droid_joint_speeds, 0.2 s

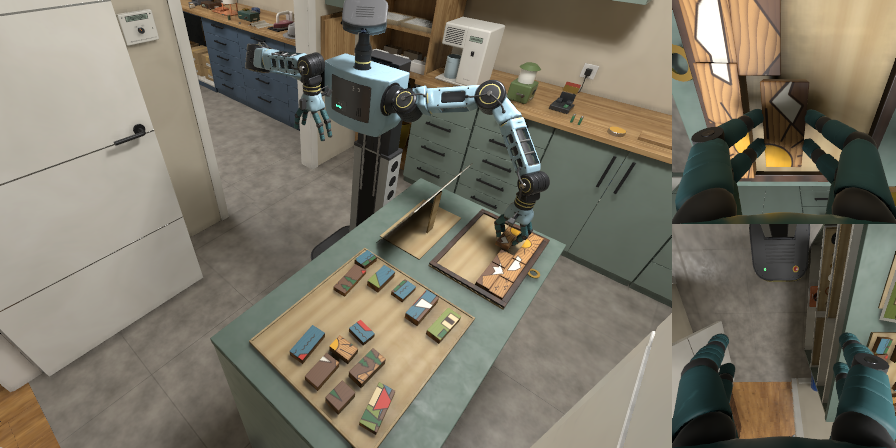R joints 111 14 -82 101 113 -98 1, 348 29 1169, 0 0 -100, 0 100 0, 112, tips 19 -66 131, 19 66 131, -19 66 131, -19 -66 131. L joints 43 120 -100 75 -45 51 -154, 85 721 919, 0 0 -100, 1 -100 0, 39, tips 19 28 130, 19 -28 131, -19 -28 131, -19 28 131. Torso joints 747. Base. Camera 1194 894 1787, -56 -50 -66, -67 74 2

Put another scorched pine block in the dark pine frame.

[0.00, 0.01, 0.00, 0.00, 0.00, 0.00, -0.01, 0.00, 0.000, 0.000, 0.000, 0.000, 0.000, 0.000, 0.000, 0.000, 0.000, 0.000, 0.000, 0.000, 0.05, -0.14, -0.15, -0.07, 0.05, -0.12, -0.03, 0.78, 0.000, 0.000, 0.000, 0.000, 0.000, 0.000, 0.000, 0.000, 0.000, 0.000, 0.000, 0.000, 0.000, 0.000, 0.000, 0.00]
